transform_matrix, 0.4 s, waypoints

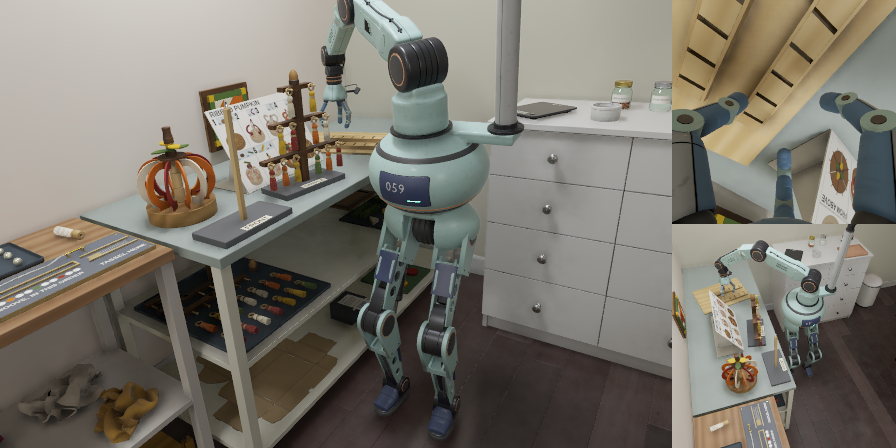R -410 -525 871, 0 0 -100, 94 34 0, 81, tips 0 -49 147, 42 25 147, -42 24 146. Base. Camera 1178 566 1283, -75 -53 -40, -55 83 -7
matrix: -0.340 0.941 -0.004 -0.410 0.941 0.340 -0.003 -0.525 -0.002 -0.004 -1.000 0.871; gripper: 0.081; thumb: 0.000 -0.049 0.147; index: 0.042 0.025 0.147; middle: -0.042 0.024 0.146
base: 0.000 0.000 0.000

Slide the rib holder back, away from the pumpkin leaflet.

matrix: -0.340 0.941 -0.001 -0.410 0.941 0.340 0.001 -0.494 0.001 -0.001 -1.000 0.923; index: 0.042 0.024 0.147
